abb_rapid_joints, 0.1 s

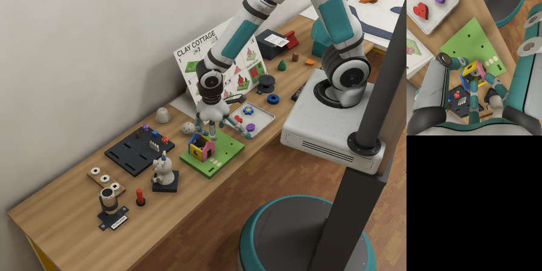R joints -31 20 129 -8 37 -38, 394 180 121, -4 -12 -99, 25 96 -13, 45, tips 0 -31 146, 112 -36 130, 18 25 147, -18 25 146, -112 -37 130. Torso joints 712. Base. Camera -31 1097 1083, 33 -64 -70, -89 -46 0
MoveAbsJ [-31.2,20.1,128.7,-7.7,36.9,-38.0], vmax, fine, tool0;
g_MoveTo 45.4;
Set_thumb [0.0,-31.2,146.4];
Set_index [111.7,-36.5,130.0];
Set_middle [17.8,24.8,146.5];
Set_ring [-18.0,24.6,146.2];
Set_little [-111.9,-36.5,129.8];
Set_torso [711.8];
Set_base [0.0,0.0,0.0];

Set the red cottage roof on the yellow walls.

MoveAbsJ [-25.5,13.0,133.1,-8.2,39.3,-43.5], vmax, fine, tool0;
g_MoveTo 51.9;
Set_thumb [0.0,-33.8,146.4];
Set_index [112.2,-36.8,129.5];
Set_middle [19.9,27.9,146.8];
Set_ring [-19.9,27.4,146.4];
Set_little [-112.9,-36.5,128.8];
